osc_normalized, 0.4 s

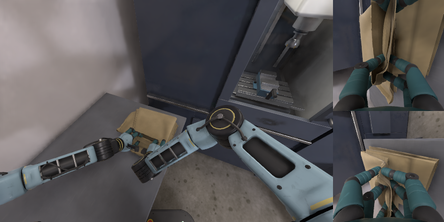R 434 39 278, 71 -18 -68, -62 30 -73, 0, tips 18 -21 129, 19 -7 122, -19 8 134, -19 -7 133. L 482 160 278, 63 -37 -68, -65 22 -73, 0, tips 19 3 131, 19 -12 134, -19 -21 129, -19 -5 122. Base. Head 0 49. Camera 132 2 898, 66 0 -75, 0 -100 0

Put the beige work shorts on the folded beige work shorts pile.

[-0.048, 0.017, -0.037, 0.000, 0.000, 0.000, 1.00, 0.000, 0.000, 0.000, 0.000, 0.000, 0.000, 0.000, 0.000, 0.000, 0.000, 0.000, 0.000, -0.045, 0.017, -0.041, 0.000, 0.000, 0.000, 1.00, 0.000, 0.000, 0.000, 0.000, 0.000, 0.000, 0.000, 0.000, 0.000, 0.000, 0.000, 0.000, 0.000, 0.000, 0.000, 0.000, 0.000]
